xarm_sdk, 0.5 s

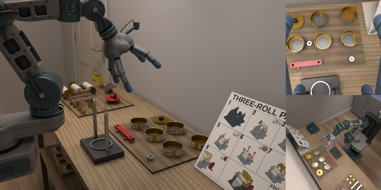R 531 -73 321, 55 -9 -83, -66 -65 -37, 160, tips 0 -91 158, 92 0 158, 0 92 158, -92 0 158. Base. Camera 77 -904 562, 48 82 -33, 87 -50 1
arm.set_servo_cartesian([531.3, -73.5, 320.6, -156.1, -24.7, -55.8])
arm.set_gripper_position(850)
arm.move_thumb(0.0, -91.3, 157.7)
arm.move_index(91.5, 0.0, 157.8)
arm.move_middle(0.0, 91.5, 157.7)
arm.move_ring(-91.5, 0.0, 157.8)
base.move(0.0, 0.0, 0.0)

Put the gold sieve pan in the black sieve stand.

arm.set_servo_cartesian([599.7, -105.5, 229.0, -158.2, -25.5, -54.9])
arm.set_gripper_position(638)
arm.move_thumb(0.0, -67.8, 157.8)
arm.move_index(68.9, 0.0, 157.9)
arm.move_middle(0.0, 69.0, 157.9)
arm.move_ring(-68.9, 0.0, 157.9)
